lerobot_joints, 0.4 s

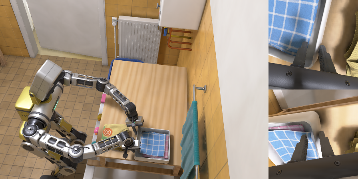R joints 90 17 -93 54 -94 67 123, 652 -106 868, 33 13 -93, -94 -7 -35, 26. L joints 78 11 -70 55 -110 71 -48, 642 31 867, 35 -28 -89, -94 -7 -34, 26. Torso joints 322. Base. Camera 720 -892 2484, -8 62 -78, 98 18 4
{"right_j1.pos": 90.0, "right_j2.pos": 16.8, "right_j3.pos": -93.0, "right_j4.pos": 53.8, "right_j5.pos": -94.3, "right_j6.pos": 67.4, "right_j7.pos": 122.9, "right_grip.pos": 24, "left_j1.pos": 78.4, "left_j2.pos": 11.3, "left_j3.pos": -70.4, "left_j4.pos": 55.4, "left_j5.pos": -110.3, "left_j6.pos": 70.8, "left_j7.pos": -48.0, "left_grip.pos": 24, "t1.pos": 322.4, "forward.pos": 0.0, "left.pos": 0.0, "turn_left.pos": 0.0}

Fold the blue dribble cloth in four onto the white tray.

{"right_j1.pos": 89.6, "right_j2.pos": 14.4, "right_j3.pos": -92.4, "right_j4.pos": 48.6, "right_j5.pos": -93.7, "right_j6.pos": 67.4, "right_j7.pos": 119.9, "right_grip.pos": 24, "left_j1.pos": 79.3, "left_j2.pos": 9.1, "left_j3.pos": -70.1, "left_j4.pos": 50.0, "left_j5.pos": -109.5, "left_j6.pos": 70.2, "left_j7.pos": -51.2, "left_grip.pos": 24, "t1.pos": 322.4, "forward.pos": 0.0, "left.pos": 0.1, "turn_left.pos": 0.0}
